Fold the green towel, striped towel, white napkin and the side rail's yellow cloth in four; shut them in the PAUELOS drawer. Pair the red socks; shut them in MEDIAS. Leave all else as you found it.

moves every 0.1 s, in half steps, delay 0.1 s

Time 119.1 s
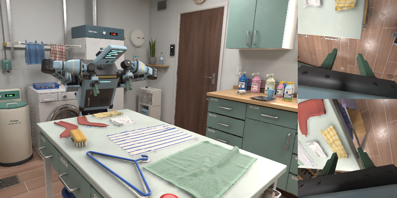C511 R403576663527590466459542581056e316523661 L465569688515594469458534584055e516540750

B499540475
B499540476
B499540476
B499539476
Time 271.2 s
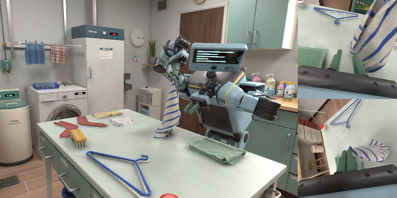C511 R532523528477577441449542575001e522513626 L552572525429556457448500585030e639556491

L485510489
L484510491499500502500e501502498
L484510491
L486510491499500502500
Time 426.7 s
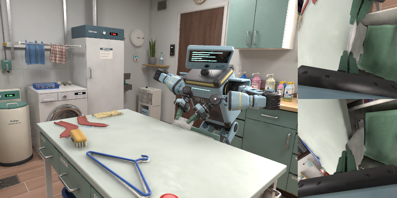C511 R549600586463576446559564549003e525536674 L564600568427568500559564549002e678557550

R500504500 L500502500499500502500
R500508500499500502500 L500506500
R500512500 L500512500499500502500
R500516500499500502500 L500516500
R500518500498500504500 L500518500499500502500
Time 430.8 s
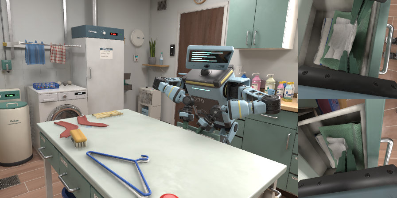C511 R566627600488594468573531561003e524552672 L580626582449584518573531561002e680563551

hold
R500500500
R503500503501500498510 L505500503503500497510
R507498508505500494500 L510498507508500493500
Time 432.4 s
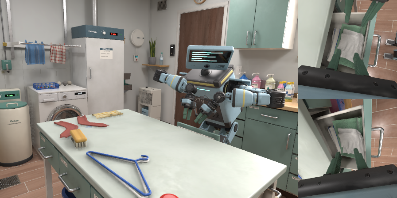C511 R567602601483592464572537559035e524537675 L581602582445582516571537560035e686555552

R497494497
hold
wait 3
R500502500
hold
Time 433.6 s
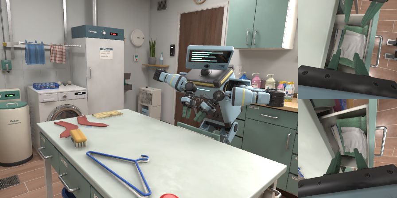C511 R565600600482591464570538561035e524536675 L581600582445582515571537560035e685554551

R450472512519480507497 L498500499
R438470515518478508500
R433472516516478508500
R438478515516478509500e486486526
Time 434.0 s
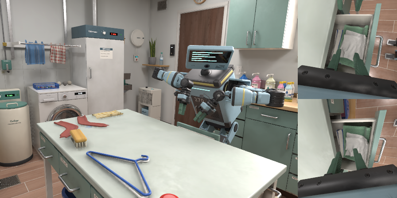C511 R554594603483595473557532576032e521533681 L580600582444582515571537560035e684554551

R445482514514474509500e490486522
R444482516513472510500
R438482520513474510500
R430482523514474509500
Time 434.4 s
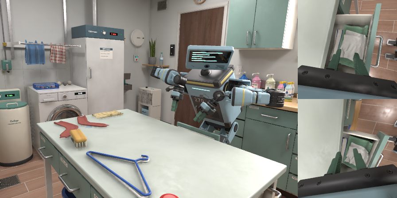C511 R542590606480596479539527588032e518530687 L581600582444582515571537560035e684554551

R426482523514474509500
R423484524513474510500
R424486522511476509500
R423488524511476509500
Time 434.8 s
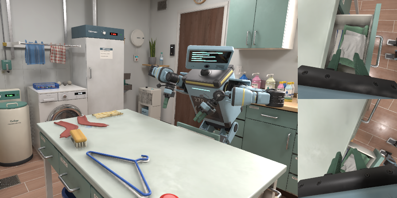C511 R525586611478596484519520596032e514530693 L580600582444582515571537560035e684554551

R421488523512476508500
R421492523514476509500
R424496522511476509500e491496524
R422498521506476511500
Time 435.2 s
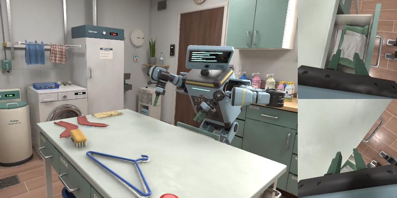C511 R508585617474596489501512599032e511530699 L580600582444582515571537560035e684554551

R422498521501478512500
R424502522502478510500
R423502519502478510500
R421502519500480509500
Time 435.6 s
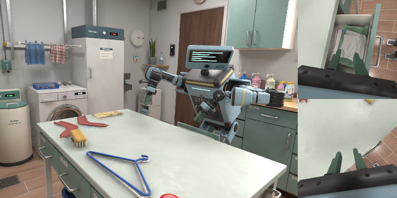C511 R494584621469594486485510598032e509532705 L580600582444582515571537560035e684554551

R423504519500482509500
R422504521500482509500
R425506520500480509500
R422504521499480511500
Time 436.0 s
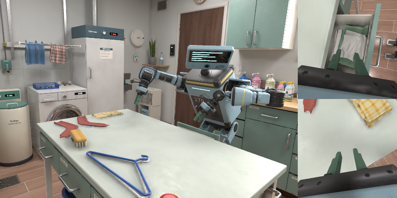C511 R475585626465592481469508595032e505536712 L581600582444582515571537560035e684554551

R423506519501478512500
R424506518501478512500
R422508517501476512500
R425508514499476511500
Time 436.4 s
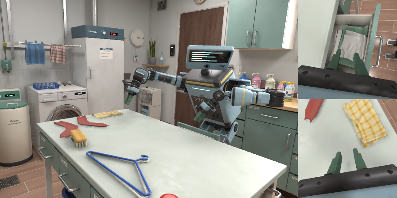C511 R458587630461589476453504588032e504539716 L580600582444582515571537560035e684554551

R431512512499476511500
R430516509500482509500
R430526508499490506500
R431534506497494503500
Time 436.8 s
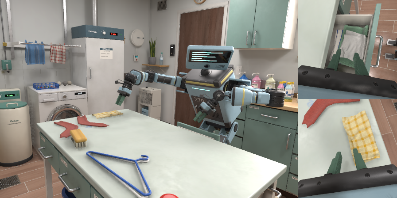C511 R442590633460586470440500580032e503545714 L581600582444582515571537560035e684554551

R436542506497496503500
R442550502498494504500
R451556497498494504500
R468550494
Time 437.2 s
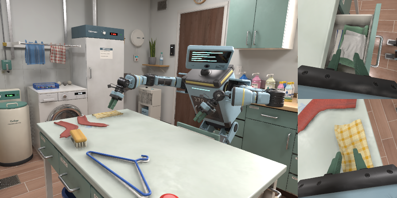C511 R430598634460585467437500578032e504551708 L580600582445582515571537560035e684554551

R482538492
R494520493
hold
R500500500
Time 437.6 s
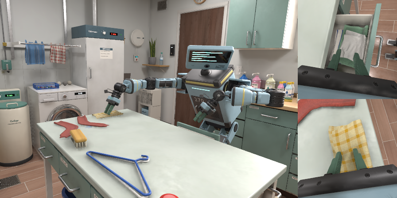C511 R425607632459585466436500577032e506556701 L580600582445582515571537560035e684554551

hold
hold
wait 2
R500502500
hold
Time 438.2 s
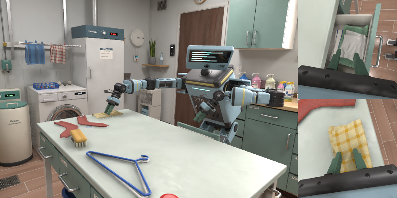C511 R425607632459585466436500577032e506556701 L580600582445582515571537560035e684554551

R498504499
R498504499
hold
R500502500
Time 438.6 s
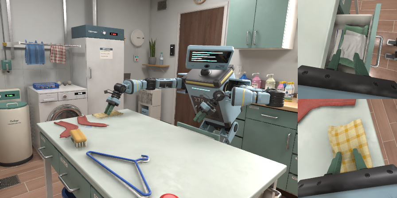C511 R425608632459585466436500577032e506557700 L581600582445582515571537560035e684554551

R498504499
R498506499
hold
hold
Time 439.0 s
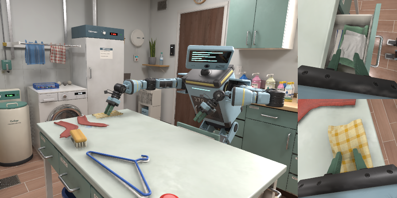C511 R425608632459585466436500577032e506557700 L581600582444582515571537560035e684554551

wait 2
R504504500
R511504501501502498500
R520506500502502496500 L500500500
R531508499504504495500
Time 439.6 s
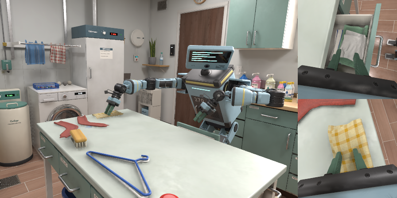C511 R426608632459585467437500578032e505556703 L581600582444582515571537560035e684554551

R536508499505506494500
R538510498505506494500
R538512498505506494500
R538512498505506494500
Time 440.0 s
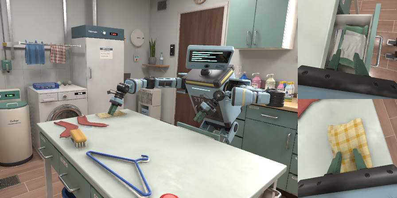C511 R434608631461587470440500580032e504554707 L581600582444582515571537560035e685554551

R539512496505506494500
R539512496505506494500
R539512496505506494500
R539512496506506492500
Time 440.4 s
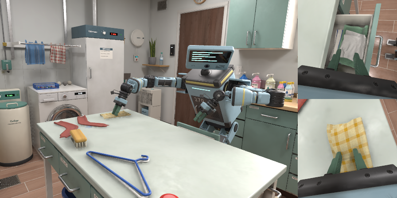C511 R441608631462589474444500583032e504552709 L581600582444582515571537560035e685554551

R539512496506506492500
R537512495505508494500
R536512494503510493500
R533512495504514491500
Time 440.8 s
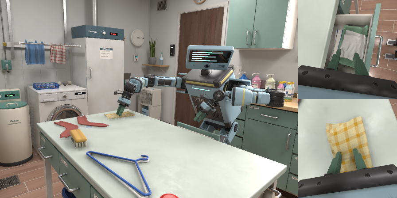C511 R449608630464591479449500586032e504551709 L581600582444582515571537560035e685554551

R531510495505516489500
R531510495503518488500
R529510494502518490500
R530510492502518490500
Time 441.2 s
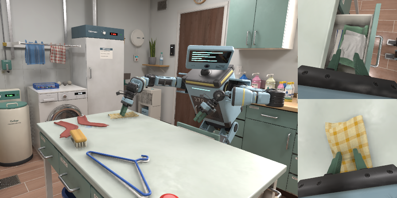C511 R454608629468593484458502591032e504550707 L581600582444582515571537560035e685554551

R532508493502518490500
R532508493502518490500
R531508490502518490500
R531506490502518490500
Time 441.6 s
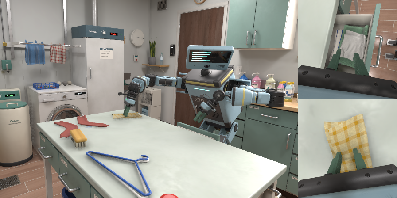C511 R460608627471595489471503596032e505549704 L581600582444582515571537560035e685554551

R530506492502518490500
R530506492502518492500
R530506492502518492500
R528504491502518490500
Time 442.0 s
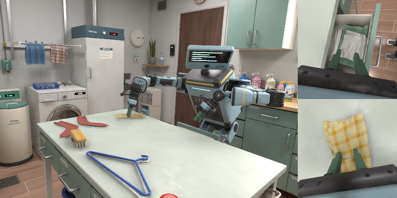C511 R467608625477597494486502599032e507549699 L581600582444582515571537560035e685554551

R528504491502518490500
R528504491502518492500
R528504493502518492500
R528502493502518490500
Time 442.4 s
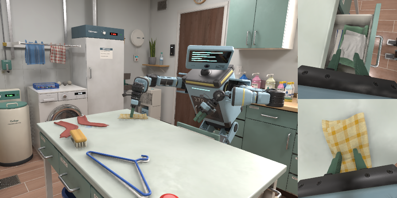C511 R473608624482598499499501600032e508549696 L581600582444582515571537560035e685554551

R527502495502518492500
R523504493501518494500
R523502493498518495500
R524502491498518495500
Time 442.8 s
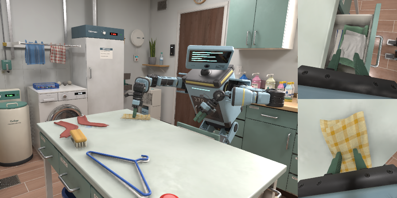C511 R477608622487599501511500599032e509549694 L581600582444582515571537560035e685554551

R523502493498518495500
R523502493498520495500
R523500493498520495500
R524500491498518495500
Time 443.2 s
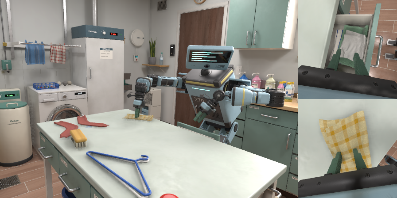C511 R483608621491600501527501596032e509549693 L581600582444582515571537560035e685554551

R521502492498518495500
R520502494498518495500
R520504494498518495500
R520504494498518495500
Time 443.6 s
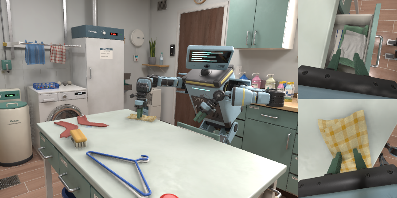C511 R487608619495600501538501592032e510549693 L581600582444582515571537560035e685554551

R519502493498518495500
R518500495498518495500
R518500495498520495500
R517500497498520495500
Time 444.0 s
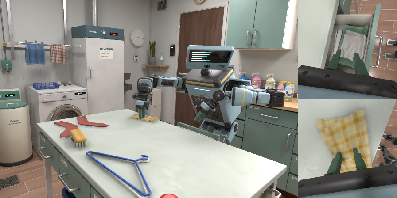C511 R491609618499600500551501586032e510550692 L581600582444582515571537560035e685554551

R516500499498518495500
R515500500498518495500
R522500501497518497500
R529500504497516497500
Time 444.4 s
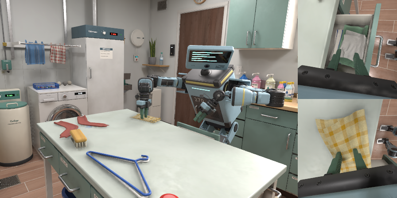C511 R495608618503600498564500577032e509550694 L581600582444582515571537560035e685554551

R534500507497514497500
R537500506497516497500
R531500505498516499500
R522502504498512499500
